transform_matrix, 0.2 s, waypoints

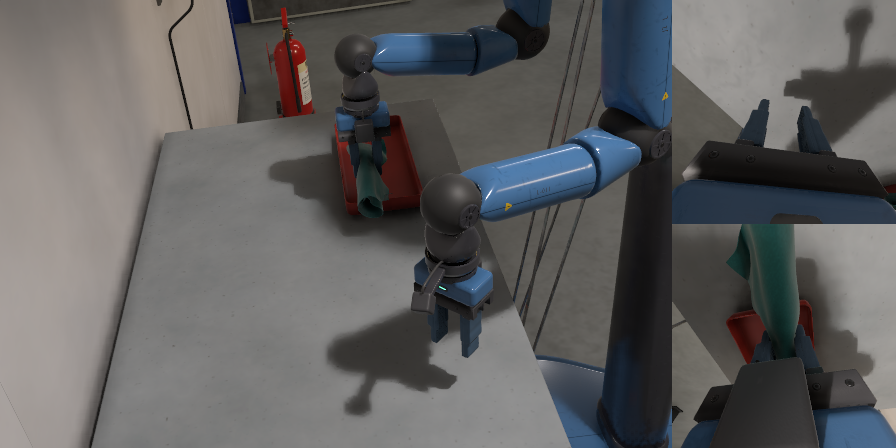R 400 -128 90, 0 1 -100, 100 0 0, 30. L 322 343 82, 0 0 -100, 71 -71 0, 40. Base. Camera 452 1141 847, 1 -82 -57, -99 6 -11
right matrix: -0.001 1.000 -0.002 0.400 1.000 0.001 0.015 -0.128 0.015 -0.002 -1.000 0.090; gripper: 0.030
left matrix: 0.707 0.707 0.001 0.322 0.707 -0.707 0.002 0.343 0.002 -0.001 -1.000 0.082; gripper: 0.040
base: 0.000 0.000 0.000

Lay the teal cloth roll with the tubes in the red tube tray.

right matrix: 0.001 1.000 0.000 0.408 1.000 -0.001 0.002 -0.169 0.002 0.000 -1.000 0.090; gripper: 0.020
left matrix: 0.704 0.710 -0.001 0.322 0.710 -0.704 0.000 0.342 -0.001 -0.001 -1.000 0.083
base: 0.000 0.000 0.001
